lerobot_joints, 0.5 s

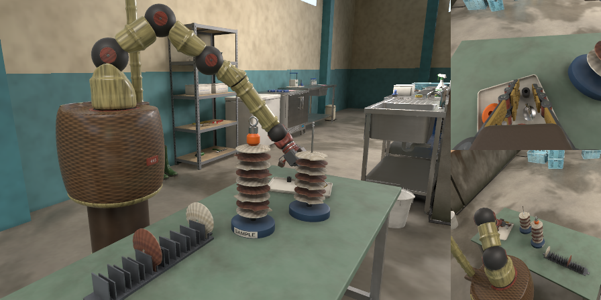R joints -40 56 62 24 -81 34 120, 724 391 36, 69 -13 -71, -17 -99 1, 30. Torso joints 371. Base. Camera 986 -879 490, -46 85 -24, 88 47 -2
{"j1.pos": -40.4, "j2.pos": 56.1, "j3.pos": 62.0, "j4.pos": 23.6, "j5.pos": -81.3, "j6.pos": 33.5, "j7.pos": 119.8, "grip.pos": 22, "t1.pos": 371.3, "forward.pos": 0.0, "left.pos": 0.0, "turn_left.pos": 0.0}

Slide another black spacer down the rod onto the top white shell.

{"j1.pos": -40.3, "j2.pos": 55.9, "j3.pos": 62.2, "j4.pos": 23.6, "j5.pos": -81.5, "j6.pos": 33.3, "j7.pos": 119.8, "grip.pos": 6, "t1.pos": 371.3, "forward.pos": 0.0, "left.pos": 0.0, "turn_left.pos": 0.0}
